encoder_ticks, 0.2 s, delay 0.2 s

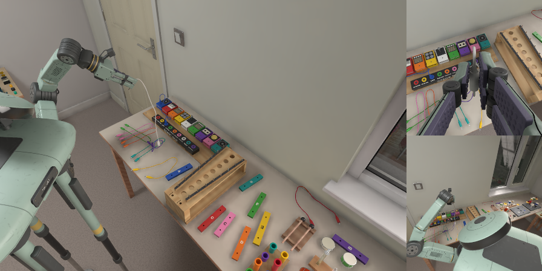R joints -28 113 31 108 71 91 -34, 511 -285 522, 31 -68 -67, -91 -41 -1, 11. Torso joints 573. Base. Camera -392 -653 1108, 71 5 -70, 7 -100 -1
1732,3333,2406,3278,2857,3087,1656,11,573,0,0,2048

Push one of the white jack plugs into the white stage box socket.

1730,3290,2460,3506,2905,2994,1484,7,573,0,0,2048
